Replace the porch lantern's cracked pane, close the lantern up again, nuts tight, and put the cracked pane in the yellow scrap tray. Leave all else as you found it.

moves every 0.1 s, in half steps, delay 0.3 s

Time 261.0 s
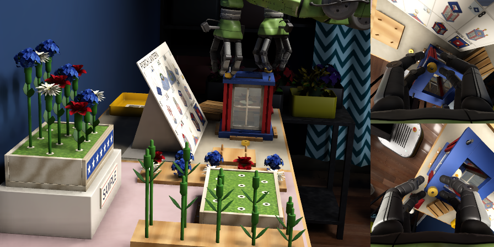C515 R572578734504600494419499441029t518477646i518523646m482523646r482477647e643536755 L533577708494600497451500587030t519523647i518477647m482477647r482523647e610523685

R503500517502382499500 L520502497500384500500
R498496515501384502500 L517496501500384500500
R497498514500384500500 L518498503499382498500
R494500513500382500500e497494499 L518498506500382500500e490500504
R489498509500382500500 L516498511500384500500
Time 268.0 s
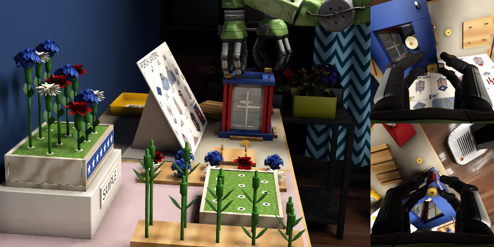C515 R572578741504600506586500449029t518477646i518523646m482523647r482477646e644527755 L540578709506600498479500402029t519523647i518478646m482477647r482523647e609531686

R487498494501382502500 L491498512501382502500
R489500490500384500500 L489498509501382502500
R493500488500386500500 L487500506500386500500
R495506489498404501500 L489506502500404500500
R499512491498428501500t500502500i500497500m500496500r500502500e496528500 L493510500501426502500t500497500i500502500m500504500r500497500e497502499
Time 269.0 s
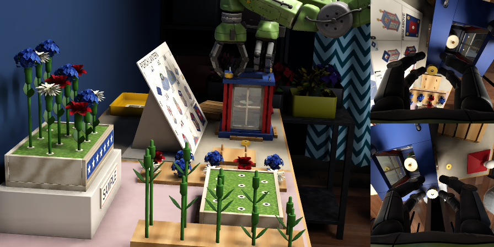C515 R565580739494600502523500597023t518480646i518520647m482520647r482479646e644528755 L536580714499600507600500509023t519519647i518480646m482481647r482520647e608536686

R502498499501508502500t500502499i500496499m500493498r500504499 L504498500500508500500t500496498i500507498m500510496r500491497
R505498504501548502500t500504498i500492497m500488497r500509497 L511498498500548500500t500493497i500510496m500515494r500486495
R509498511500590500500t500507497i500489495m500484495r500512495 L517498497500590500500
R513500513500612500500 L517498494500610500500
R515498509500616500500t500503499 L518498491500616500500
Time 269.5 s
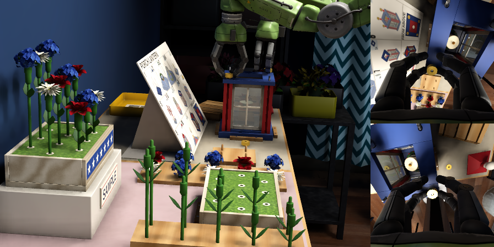C515 R565580739493600502525500597014t518485646i518515646m482519647r482482647e644528755 L536580714499600507600500507014t519515646i518485645m482482647r482518646e608536686

R518498506500616500500t500494503i500509504m500498500r500503500 L516498488500616500500
R518500503500616500500m500498500 L512498485499616498500
R519500500500616500500r500504500 L509496485497616499500
R518500498500616500500m500496499r500506500 L506498482500616500500
R517500494500616500500 L503498482500616500500
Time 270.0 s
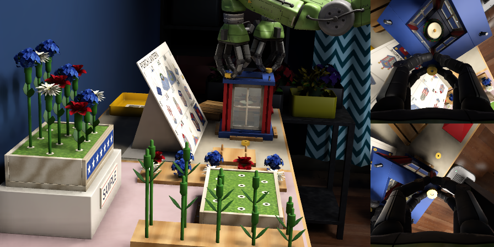C515 R568580742497600506594500535001t518490644i518507643m482517647r482482646e644532755 L540580713505600505562501422000t518509644i518493642m482483646r482517646e609534685

R517500490499614498500m500495498r500507499 L499496484500616500500
R514500489499614498500m500494498r500507498 L495498484500616500500
R512500485500616500500m500494498 L493498485500616500500
R509500485502616499500m500493498r500508497e500476500 L491496489498616501500e498514501
R506500482499614498500r500509497e501470502 L489498493498616501500e497516502
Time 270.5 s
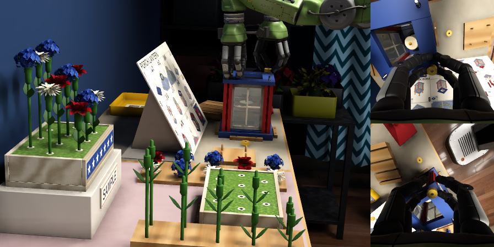C515 R573580740505600504567500426013t518485647i518515646m482518647r482482648e643537755 L540580708506600497451500413000t518509643i518493642m482483646r482517646e609528685

R503500482498614501500m500492498r500509497e497494499 L488498496500614500500e498500501
R499500484500616500500r500510497e494512499 L487498498500616500500
R496500486500616500500m500492497e492514498 L487498501501616502500m500514495
R492498486500616500500m500491497r500511496e491518501 L487498506501616502500
R491498489498616501500m500490497r500511496e490520499 L491496508500616500500
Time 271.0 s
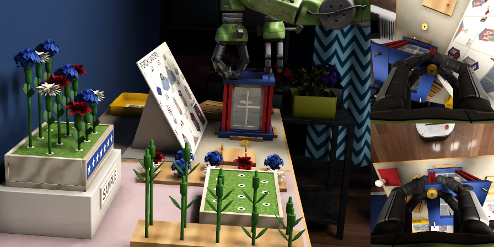C515 R574580736506600498467500406013t518485647i518515646m482517647r482482648e643536754 L536580706500600493400501502000t518509643i518493642m482483646r482517646e609529685

R489500493498616501500r500512496 L493496511500616500500
R486498497498616501500r500512496 L495498515500616500500
R487498498500608500500t500497500i500503500m500492496r500509496 L497498514500608500500
R494500499500568500500t500492500i500508500m500497497r500503496 L501498509500566500500t500504501i500496502m500509497r500492497
Rm500498496r500502496 L502496503501524502500t500510502i500489503m500501499r500499499
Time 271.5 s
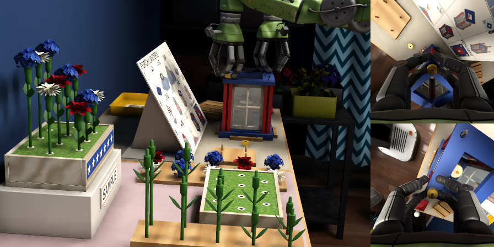C515 R570580733501600493401500485013t518485647i518515646m482518647r482483647e641542754 L533580708494600497455500590000t518509643i518493642m482483646r482517646e609527685

R502498499m500499497r500501497 Lt500513503i500485504m500495500r500505500
Rm500499498r500500498 Lt500510502i500487503m500495500r500506500
Rm500499499r500499499 L503498498m500495500r500506500
Rm500499500r500499500 Lm500497500r500503500
Rm500500501r500498501 Li500499500m500499500r500501500
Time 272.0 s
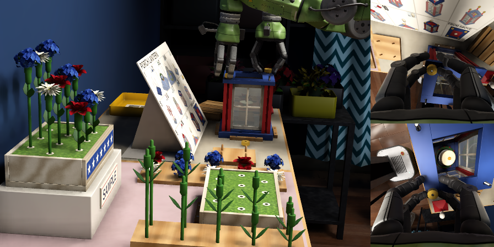C515 R569580733498600493403500526028t518478647i518522646m482519645r482482645e641544754 L532580710493600500495500600017t518518645i518485645m482481647r482519646e610526685

Rm500501501r500497502 Lr500499500
Rt500497500i500503500m500505501r500494502 L502494499500494500500
Rm500506501r500494502 L503486498500482500500
R503494501500494500500t500501500i500500501m500502501r500499501 L505486492500456500500
R504486500500484500500t500502500 L506492487500418500500
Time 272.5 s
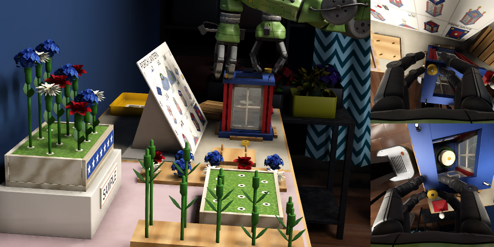C515 R568580733498600493403500525029t518477647i518523646m482520645r482479645e641544754 L532580710493600500494500600029t519523646i518477647m482477647r482523646e610526685

R509484499500456500500i500498500e500476500 L509496485500392500500
R514492501500418500500 L513498487500384500500
R518498503500392500500 L517500490500382500500
R519500507500384500500 L519502493500382500500
R515496509500382500500 L518496496500382500500
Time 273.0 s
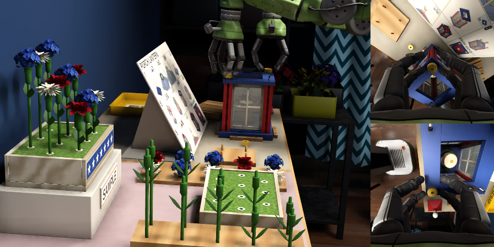C515 R569578733500600493400500501030t518477647i518523647m482523647r482477647e641541754 L533578707495600495434500575029t519523646i518477647m482477647r482523646e609527685

R513498510500382500500 L518498498500382500500
R512498512500382500500 L518498503500382500500
R508500516500382500500 L518498506500384500500
R503500517500384500500 L515498509500384500500
R501498516500384500500e503470501 L515498512502382499500
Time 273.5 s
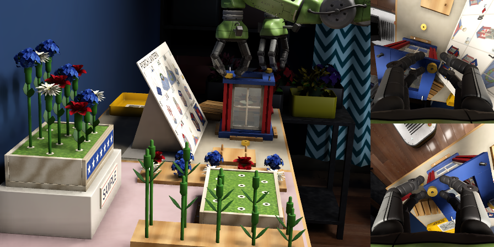C515 R574578736506600497462500407029t518477647i518523647m482523647r482477646e643532755 L538578706502600494407500464029t519523646i518477647m482477647r482523646e609530685

R498498515500382500500e500476500 L511498514502382499500
R494498513500382500500e497494499 L507500515500382500500e493506500
R493498511501382502500 L502498515500382500500
R488496507501382502500e497502499 L501496516500382500500e496500500
R489500505500382500500 L498498513500382500500
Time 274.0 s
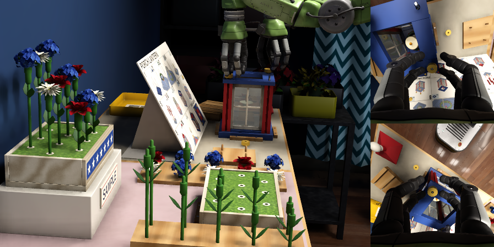C515 R573578740506600503556499417029t518477647i518523647m482523647r482477646e644527755 L541578709507600499479500402029t518523646i518477647m482477647r482523646e608532686

R487498501500384500500e494504499 L494498513501384502500e496502500
R486500499500384500500 L490498511501382502500
R486500497501382502500 L489498509501382502500
R488498491501382502500 L489502505500394500500
R491498489500382500500e496514500 L491510501500414500500e496500500
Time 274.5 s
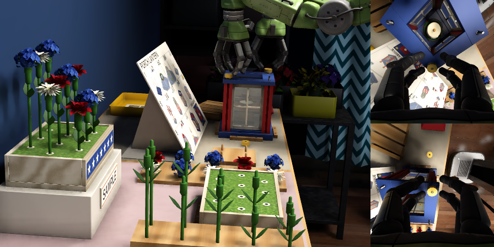C515 R569578742500600507599499512029t518477647i518523647m482523647r482477646e644527755 L539578713504600505577500436029t519523646i518477647m482477647r482523646e608533686

R493502488500394500500e496518500 L494512499501442502500t500495500i500505500m500505500r500496500
R498510489498414501500 L499506498501472502500
R502512492500444500500t500505500i500495500m500495500r500505500 Lt500495500i500505500m500505500r500496500
R501504497500476500500 L504496500t500496500i500505500m500505500r500496500
Rt500505500i500495500m500495500r500505500 Lm500504500r500495500
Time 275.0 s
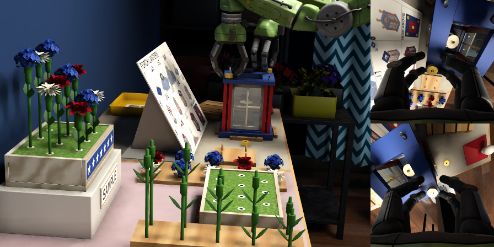C515 R565579739494600503534500594029t518477647i518523647m482523647r482477646e644528755 L536580714499600506600500509023t519519646i518480647m482480647r482520646e608536686

Rt500504500i500495500m500495500r500505500 Lt500499499i500503499m500504499r500497499
Rt500502499i500496499m500496499r500504499 Lt500496498i500507497m500509496r500492497
Rt500505497i500491496m500490496r500510496 Lt500492497i500512495m500515494r500487495
R504500502500522500500t500509496i500487494m500485493r500516493 L506498499500524500500t500491497i500513494m500517493r500484494
R507498507500564500500i500488495m500484494 L513498499500566500500i500509496r500485494
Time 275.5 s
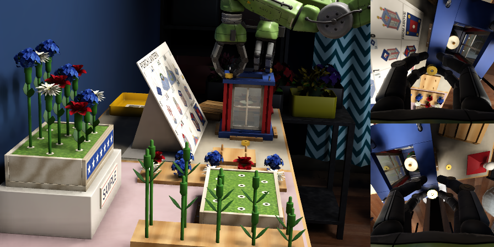C515 R565580739494600502523500597017t518484647i518517647m482518647r482482647e644528755 L536580714499600506600500510014t519515646i518485646m482482647r482518647e608536686

R510498513500596500500i500493497m500485494e494524499 L517496497500596500500t500498499i500504498
R513498510501606502500 L517496494500604500500t500507503i500490504m500502500r500497500
R514498508500606500500t500499501i500502501m500489496r500511496 L515498491500606500500i500490505r500497501
R516498507500606500500t500493503i500510504m500497499r500503499 L514498489500606500500m500503500
R517498504500606500500t500494502 L513498487500606500500m500504500r500495500
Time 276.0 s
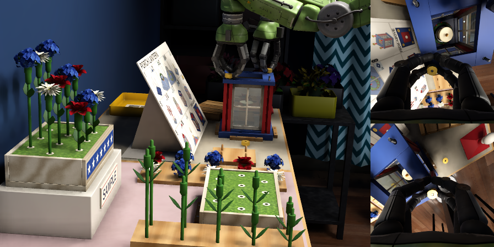C515 R567580741495600505575500566000t518491643i518505641m482517646r482483646e644532755 L539580714503600506587500451000t518509644i518494642m482483646r482517646e608535686

R517498501500606500500t500499500i500502501m500491497r500509497 L509498485500606500500m500505499r500494499
R517498497500606500500t500507497i500491496m500485494r500516494 L507500484497606499500m500506499
R516498495500604500500m500484494 L502500485497606499500m500507498r500493498
R516498492499604498500 L501500486500608500500
R514498489499606498500t500501499 L498500485500608500500m500508498r500493497
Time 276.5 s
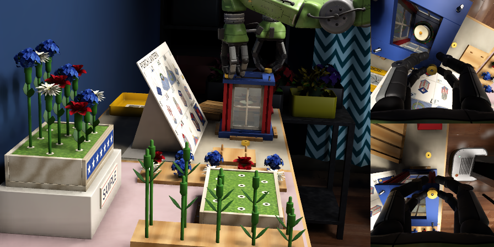C515 R570580742501600507599500483009t518487645i518512644m482518646r482482646e643535755 L541580710506600502517501401013t519515646i518486647m482482648r482518648e609532685

R511498491500582500500t500499500i500499500m500487495r500514495 L498498489500582500500t500506500i500494500m500502498r500498497
R506498494500540500500t500494502i500507503m500494498r500506498 L501498494500540500500t500508500i500492500m500499498r500502497
Rt500488503i500515504m500503500r500498500 Lm500498498r500502498
Rt500487503i500517504m500506500r500495500 L502498499m500497498r500502498
R503498501m500506501r500495501 Li500498500m500497499r500502499
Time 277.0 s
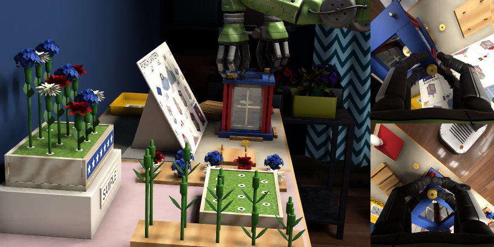C515 R573580740506600503552500415000t518491643i518505642m482517646r482483646e643538755 L540580707505600496436500423019t519518646i518483647m482482647r482518647e609529685

Rr500495500 Lm500497501r500503501
Rm500501500r500498500
Rt500504500i500496500m500495500r500505500 Lt500495500i500505500m500502501r500498502
Rr500505500 Lm500504500
R503500501502500499500t500504500m500495500r500505500 Lt500495500i500505500m500505500r500496500
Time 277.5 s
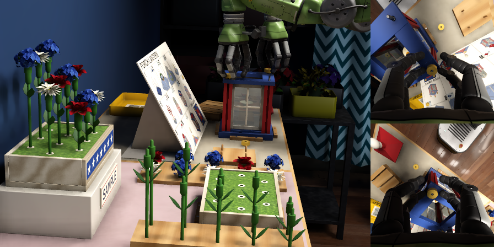C515 R573580740506600503551500414029t518477646i518522646m482523647r482477647e642538755 L540580707505600496435500424029t519523646i518477647m482478646r482522645e609529685

Rt500504500i500496500m500495500r500505500e497492499 Lt500496500i500505500m500505500r500495500
R502498499t500501500i500499500m500498499r500502499 Lm500505500r500495500
Rt500503498i500494498m500492497r500507497 Lt500498499i500504498m500504498r500495498
Rt500507497i500489496m500487495r500513495 Lt500495498i500509496m500510496r500490496
Rt500509496i500486494m500483493r500517493 Lt500491496i500514494m500515494r500484493
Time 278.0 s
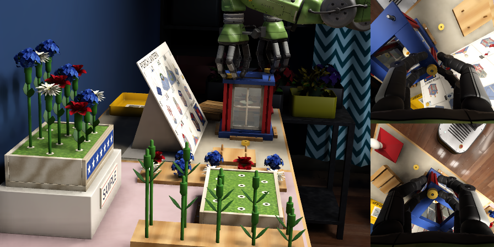C515 R573580740507600504551500414019t518483646i518518646m482519647r482481647e642538754 L540580707505600496435500424016t519516646i518484647m482481647r482519647e609528685

Ri500490496m500484494r500516494 L501498497500526500500i500512495m500516494
Rt500503499i500495498 L496498493498572501500i500507497r500484494
L490498492498604501500t500501500i500499500m500511496r500489496
Ri500499500 L487498494500616500500t500506502i500492503m500503499r500497499
R502498496500526500500 L491496496500590500500
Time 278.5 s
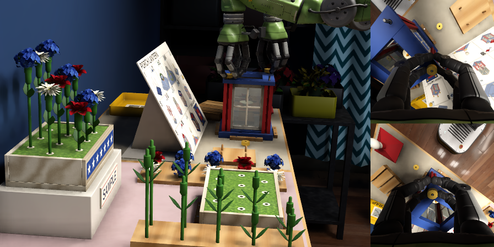C515 R573580740507600504551500414000t518491643i518505641m482517646r482483646e642537754 L539580707505600495425500434000t518509643i518496642m482482646r482517646e609528685

R505498490500572500500 L496496498500544500500t500500501i500499501m500509497r500490497
R505498485501604502500 Lt500493498i500509497m500516494r500483494
R504498483501616502500 Lt500493497i500510496m500516494
R502498487498592501500t500499500i500501500m500486495r500514495 Lt500497498i500505497m500514494r500486494
R501498494498544501500t500494502i500507503m500493498r500506498 Lt500505501i500494501m500507497r500494497
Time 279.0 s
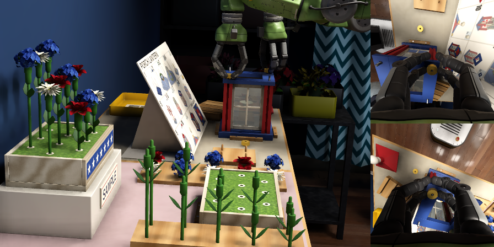C515 R574580738508600501509500400000t518491643i518505642m482517646r482483646e641540754 L536580705500600493400500500002t518511645i518492644m482482646r482518646e609525685

R502498499500512500500t500488503i500515504m500502500r500498500 Lt500512503i500485504m500499500r500502500
Rt500488503i500516504m500505500r500495500 Lt500513503i500482504m500496500r500505500
Rm500505500r500494501 Li500487503m500495501r500505501
Rm500504500
Rm500501500r500498500 Lm500498500
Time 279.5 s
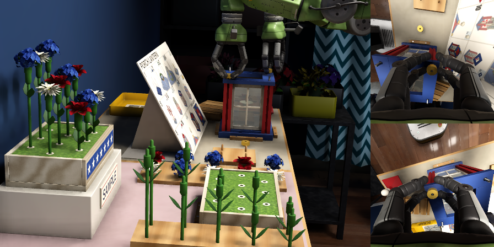C515 R574580736507600498468500405015t518483645i518514645m482520647r482481646e641541754 L536580705500600493400500500013t518516645i518487645m482480646r482519646e610525685

hold
Lm500501500
Rt500504500i500496500m500495500r500505500 Lt500495500i500504500m500505500r500494499
L504500500
Rt500504500m500495500 Li500504500m500505500r500494500
Rt500504500i500496500m500495500r500505500e500490500 Lt500496500i500504500m500505500r500499500e497502499
Rt501500500i500499500m500498499r500502499 Lt500499499i500502499m500502499r500498499
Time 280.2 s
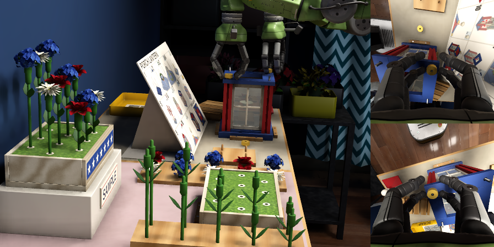C515 R574580736507600498468500405025t518479646i518521646m482521647r482479646e641541754 L536580705500600493400500500025t519520646i518479646m482479647r482521647e609525685

Rt500503499i500495499m500493498r500507498 Lt500496498i500506498m500508497r500492497
Rt500506497i500490496m500488495r500512495 Lt500493497i500511496m500513495r500486495
Rt500510496i500486494m500483493r500516493 L503498501t500491497i500513495m500516494r500483494
Rt500507497r500516494 L498498501500526500500
Ri500494498 L494498501500572500500
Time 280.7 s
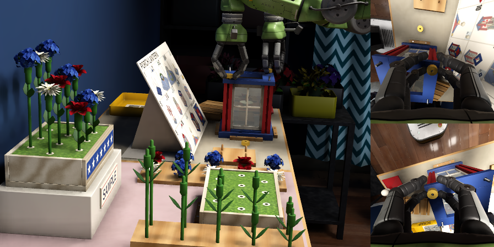C515 R574580736507600498468500405012t519485645i518514645m482519647r482482646e642540754 L536580705500600493400500500010t518513645i518487644m482482646r482519646e610526685

Ri500498500m500484494 L489496505498604501500i500502499
Ri500499500 L489496509501616502500t500505502i500493503m500506498r500494498
R502496496500526500500 L493496507501592502500t500507502i500491503m500503499r500497499
R498496489500572500500 L498498501500544500500t500504501i500494502m500505498r500494498
R494498487501606502500 L502498499t500497499i500504499m500513496r500487496
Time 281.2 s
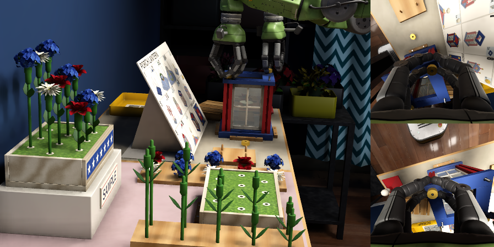C515 R574580736507600498468500405000t519491643i518505642m482518646r482483646e642540754 L534580706497600494416500554000t518508643i518494642m482483646r482517646e610524685

R490498487501616502500 Lt500493497i500509496m500516494r500484494
R492498491500590500500t500499500i500501500m500486495r500513495 Lt500496498i500507497m500514495r500486495
R498498497500544500500t500494502i500507503m500494498r500505498 Lt500504501i500496501m500506498r500494498
Rt500488503i500515504m500502500r500497500 Lt500512504i500486505m500498500r500502500
Rt500488503i500516504m500505500r500494500 Lt500513504i500484505m500495501r500505501
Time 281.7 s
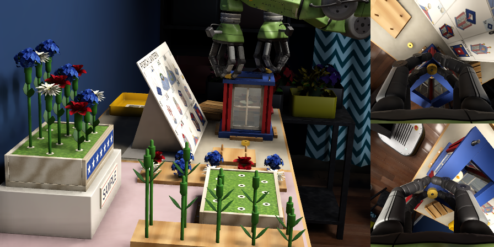C515 R572580734503600494411500453000t519491643i518505642m482517646r482483646e640544754 L533580707495600496436500576000t518509643i518494642m482482646r482518646e610523685

R503498498t500492502m500505500 Li500488503m500495500r500505500
Rr500496500 Lm500496500r500504500
Rr500498501 Lm500498500r500502500
Rm500500501 Lt500501500
Rm500499500
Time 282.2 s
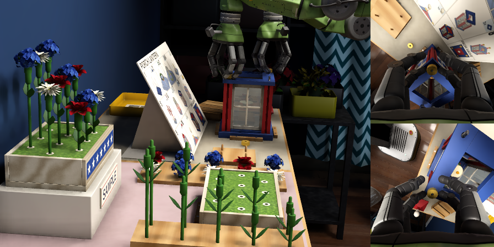C515 R571580733503600494407500463027t519478646i518521646m482523646r482478646e640545754 L533580707495600496435500576027t519522647i518479647m482478646r482522647e610523685

R503494501498494501500m500499500r500501500 L504494500501494502500
R504488500498484501500 L503486498499484503500m500501500
R508486502500462500500 L507486496498462501500
R510492505500434500500 L510492494500434500500
R511498507500416500500 L515498493500416500500
R511500510500412500500 L515498493500412500500
